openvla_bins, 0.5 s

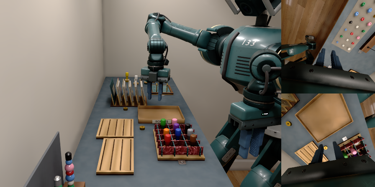R 59 14 1044, -1 95 33, 95 11 -29, 32. L 256 137 597, -3 95 32, -95 7 -30, 20. Base. Camera 466, 2 -95 -32

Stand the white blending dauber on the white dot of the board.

114 91 214 128 128 128 73 128 128 128 128 128 128 47 128 128 128
